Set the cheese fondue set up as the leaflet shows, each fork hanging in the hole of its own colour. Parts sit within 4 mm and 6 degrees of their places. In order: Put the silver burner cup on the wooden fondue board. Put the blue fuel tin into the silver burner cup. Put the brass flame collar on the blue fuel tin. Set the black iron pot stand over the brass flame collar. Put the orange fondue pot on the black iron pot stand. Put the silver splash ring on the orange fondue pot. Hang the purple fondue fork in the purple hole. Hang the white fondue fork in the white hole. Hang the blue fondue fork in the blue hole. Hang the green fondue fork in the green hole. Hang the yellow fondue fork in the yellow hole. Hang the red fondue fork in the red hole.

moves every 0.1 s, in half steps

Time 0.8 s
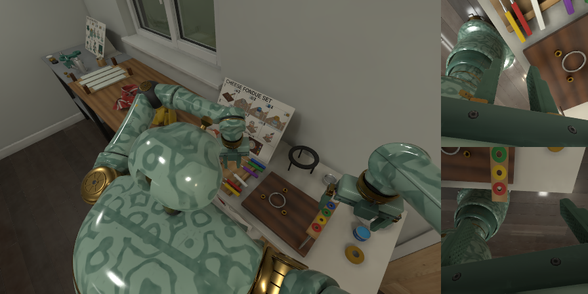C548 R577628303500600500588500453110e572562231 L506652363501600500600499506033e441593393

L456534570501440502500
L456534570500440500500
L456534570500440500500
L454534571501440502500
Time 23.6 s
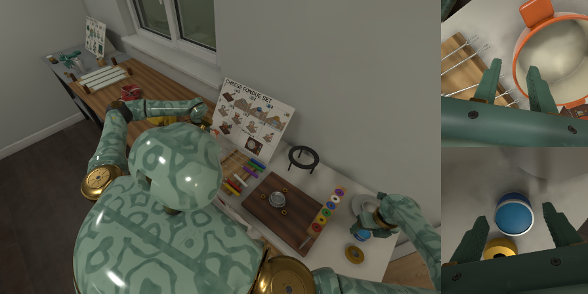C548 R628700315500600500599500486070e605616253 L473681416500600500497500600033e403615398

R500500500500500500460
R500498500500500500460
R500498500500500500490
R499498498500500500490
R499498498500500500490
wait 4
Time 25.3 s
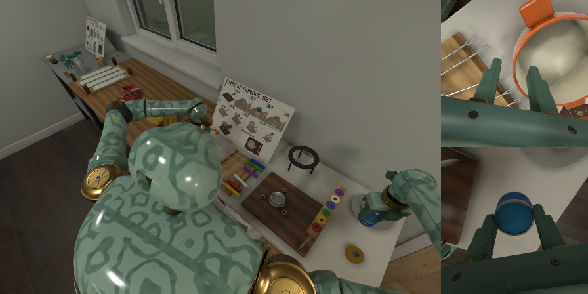C548 R621669319500600500599500486047e604611248 L473681416500600500497500600033e403615398

R456408519
R444418526e498460524
R429438535e499456531
R417458540
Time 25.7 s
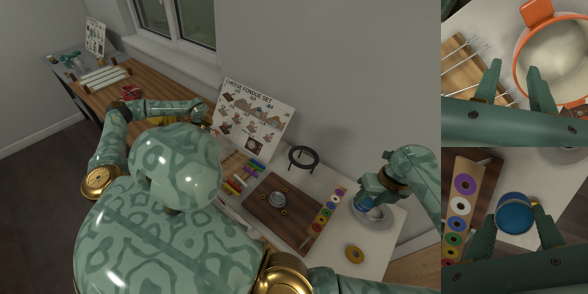C548 R609652325500600500599500486047e604603252 L473681416500600500497500600033e404615398

R409478543
R406490546
R405498544
R405500544
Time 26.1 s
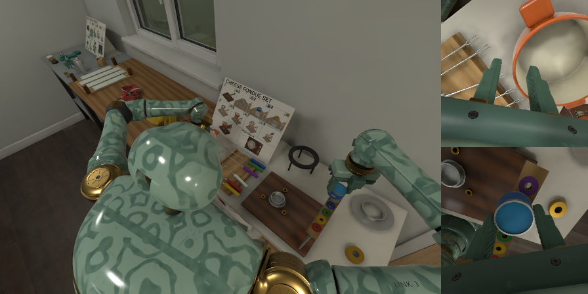C548 R590649334501600500599499486047e603597263 L473681416500600500497500600033e404615398

R405502547
R406510546498500501500e484468574
R414530542e482478575
R421550539
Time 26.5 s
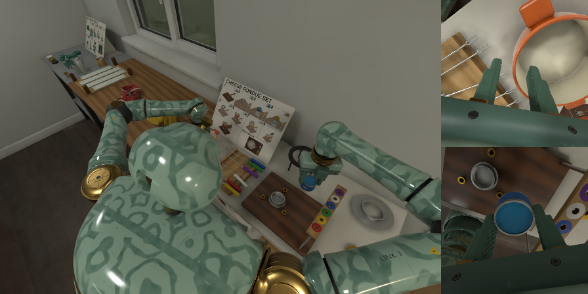C548 R570653344501600499599499486047e600590278 L473681416500600500497500600033e404615398

R437570529
R452586523
R464594518
R470596513
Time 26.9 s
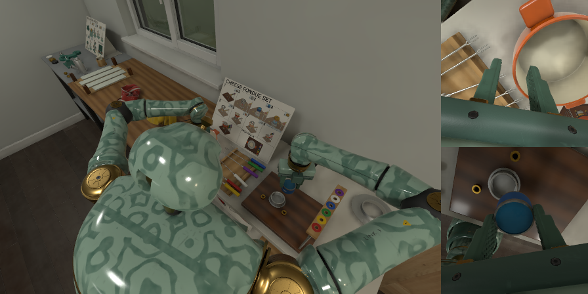C548 R559670349501600499599499486047e598596292 L473681416500600500497500600033e403615398

R477582510
R482562506
R488542504
R494530502
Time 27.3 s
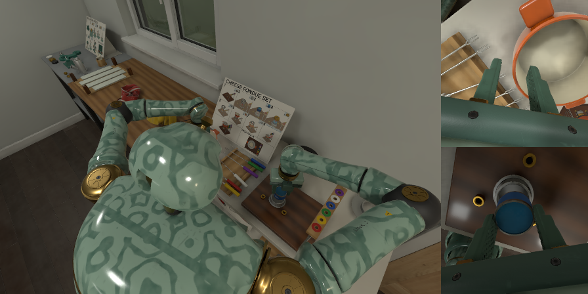C548 R555684351500600499599500486047e597604298 L473681416500600500497500600033e403615398

R498516501
hold
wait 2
R499500498
R499504498503500500500
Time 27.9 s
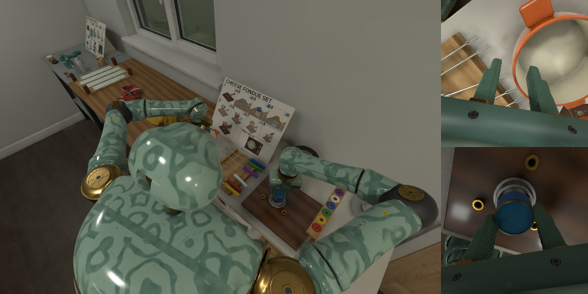C548 R555687351500600500599500486047e597605298 L473681416500600500497500600033e403615398

R499508498
R500510500
R500510500
R499508498
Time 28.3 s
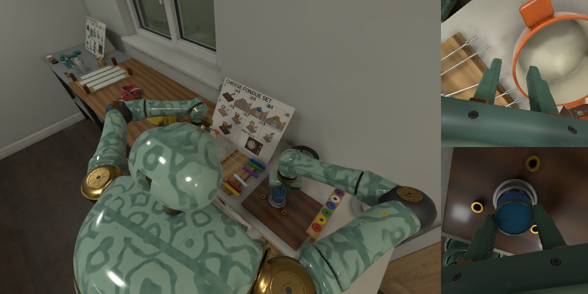C548 R555689351500600501599500486047e598607298 L473681416500600500497500600033e403615398

R500508497
R502508499
R500508500
R499508498
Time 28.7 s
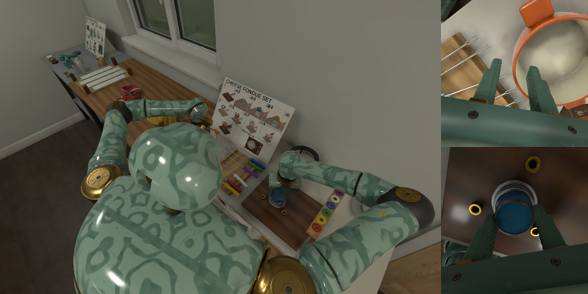C548 R555691351500600501599500486047e598608299 L473681416500600500497500600033e403615398

R499510498
R500510500
R500508500
R500508500
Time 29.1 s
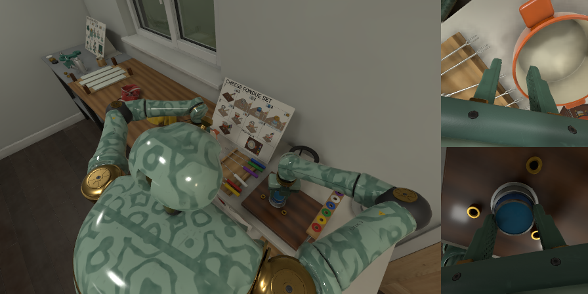C548 R555693351500600501599500486047e598609299 L473681416500600500497500600033e403615398

R499508498
R499508498
R499506498
hold
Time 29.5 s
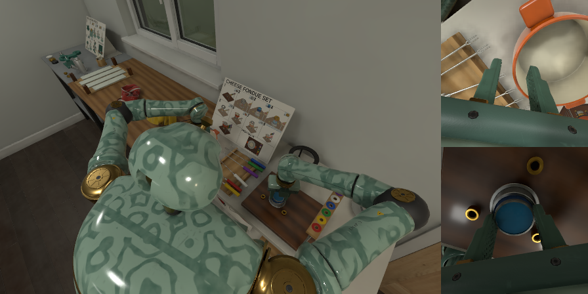C548 R555695351500600501599500486047e598610299 L473681416500600500497500600033e403615398

R500502500
hold
hold
R500502500500500500513
R500500500
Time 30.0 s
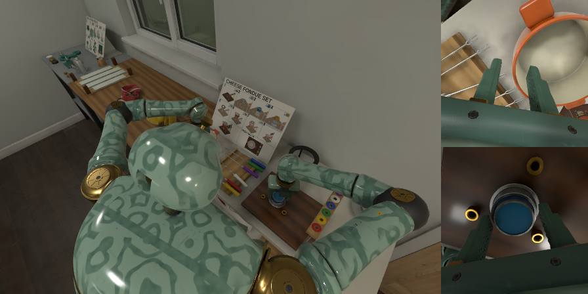C548 R555695351500600500599500486060e598611300 L473681416500600500497500600033e403615398

hold
R499494498
R499488498
R499482498
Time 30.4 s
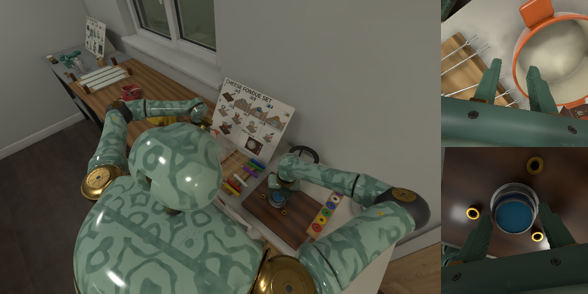C548 R555693351500600501599500486060e598610299 L473681416500600500497500600033e403615398

R499468498
R500454497500500500523
R505446493
R511438489
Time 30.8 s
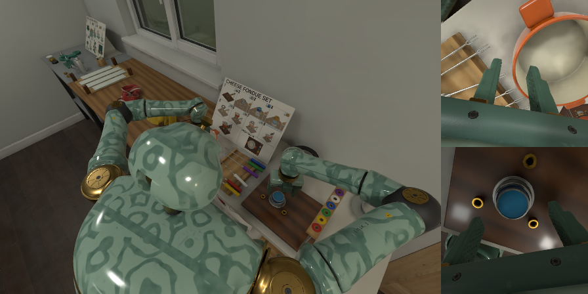C548 R555683350500600501599500486083e598605297 L473681416500600500497500600033e403615398

R516422485
R522408480
R527402473
R534408468
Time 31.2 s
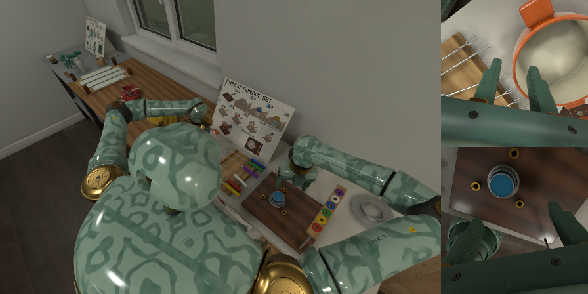C548 R561664346500600501599500486083e600596287 L473681416500600500497500600033e403615398

R545422457
R559438446
R570460437
R577480432
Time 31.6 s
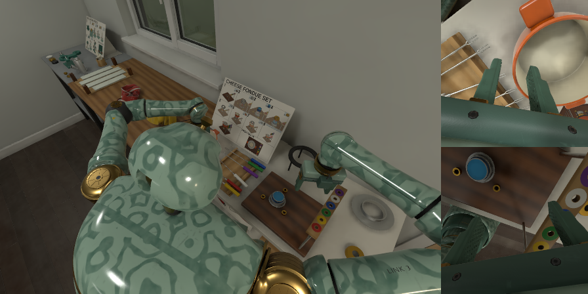C548 R574652334500600501599501486083e602594269 L473681416500600500497500600033e403615398

R580494430
R580500430
R579502428
R580506430
